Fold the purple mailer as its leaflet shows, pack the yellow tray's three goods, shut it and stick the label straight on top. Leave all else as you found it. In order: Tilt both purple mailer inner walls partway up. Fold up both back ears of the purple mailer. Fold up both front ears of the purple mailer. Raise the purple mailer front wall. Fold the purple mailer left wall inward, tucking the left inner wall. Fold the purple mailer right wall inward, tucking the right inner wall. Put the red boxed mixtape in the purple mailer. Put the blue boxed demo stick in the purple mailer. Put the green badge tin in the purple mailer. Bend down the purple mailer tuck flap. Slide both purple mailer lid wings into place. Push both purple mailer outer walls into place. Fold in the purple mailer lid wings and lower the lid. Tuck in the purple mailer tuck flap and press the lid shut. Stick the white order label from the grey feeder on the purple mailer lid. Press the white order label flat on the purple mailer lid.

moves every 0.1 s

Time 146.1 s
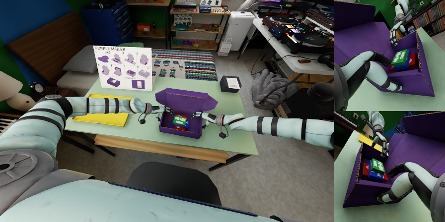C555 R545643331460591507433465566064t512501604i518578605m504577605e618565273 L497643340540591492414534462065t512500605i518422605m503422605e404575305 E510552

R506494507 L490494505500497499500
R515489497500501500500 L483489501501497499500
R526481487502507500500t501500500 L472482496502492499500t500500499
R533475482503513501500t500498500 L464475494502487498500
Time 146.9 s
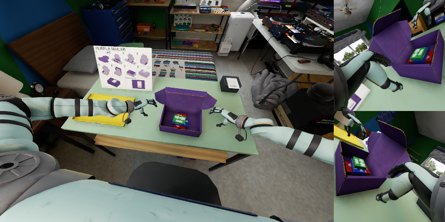C554 R564629329462589524456460580063t513502604i518578605m504577605e631567248 L476629343544589511432541439064t513498604i518422605m503422605e386563294 E510552

R523484505504518501500 L481484513503482497500e492486494
R519485507504519502500 L486484513503482497500
R514486511505519502500e489536478 L492485515503482498500
R510487515505519501500e484538487 L497487517503482498500
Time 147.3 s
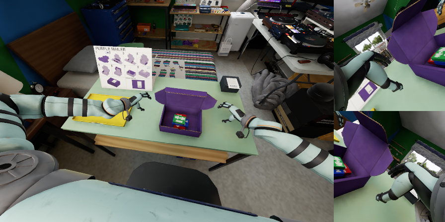C554 R573622334470587540482454587063t513502604i518578605m504577605e629579235 L469622351542586529456547423064t513499604i518422605m503422605e384557293 E510552

R509487517504519501500 L498488518503482498500
R508487517504519501500 L499487518504482497500
R505488517505519501500 L501488516504482497500
R503490515505520501500 L503490514503482498500
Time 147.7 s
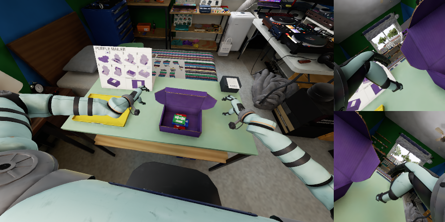C555 R576618341479584550504449586063t513502604i518578605m504577605e620595234 L469618358536583541477551417064t513499604i518422605m503422605e387560295 E510552

R501493514504520501500 L506493512503482498500e515516512
R498495513504519501500 L509495510504481497500e519521513
R496495513504519502500 L510495509504481498500
R496495513504519501500 L509495510503482498500
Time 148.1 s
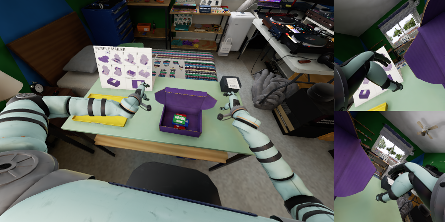C555 R576615347493580559529445578063t513502604i518578605m504577605e604610238 L472616364526580554503555417064t513499604i518422605m503422605e394568300 E510552

R496496513505519501500 L509496510503482497500
R496496512504518501500 L509496508503483498500
R497497507502511501500 L506496504503489499500
R498498501501504500500 L503498501
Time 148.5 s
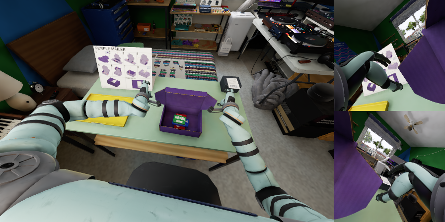C555 R575614352506577563547442567063t513502604i518578605m504577605e588617243 L474614368515577562523558422064t513499604i518422605m503422605e403578302 E510552

hold
hold
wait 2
L501498499
hold
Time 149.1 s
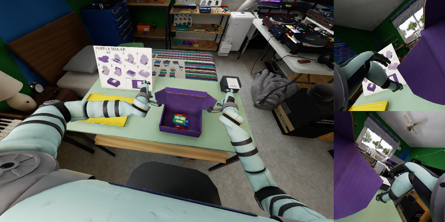C555 R575614352506577563547442566063t513502604i518578605m504577605e587617243 L475614368515577562523558422064t513499604i518422605m503422605e403579303 E510552

L501498499
hold
hold
R494499501500501500500e497500504 L506498499e505499504
R487499501e492501506 L512498498
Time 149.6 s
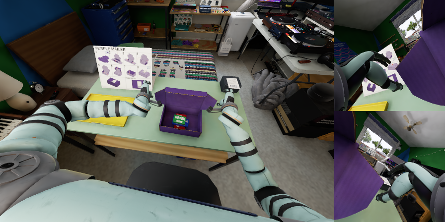C555 R575614352506577563547442566063t513502604i518578605m504577605e587617244 L475614368515577562523558422064t513499604i518422605m503422605e404579304 E510552

R486498498 L512499495
R488499493 L509499491
R489499490 L508499488500501500500
R488499490 L508499488
